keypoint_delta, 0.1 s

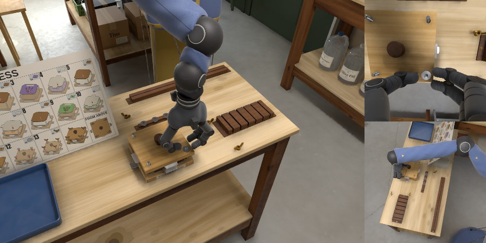R 7 692 598, -4 100 2, 90 2 43, 26, tips 0 -25 158, 15 23 160, -15 23 160. Base. Camera 1626, 0 70 71, 100 0 0

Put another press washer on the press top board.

R493476517503500499503499499t500500500i500500500m500500500 B500500500
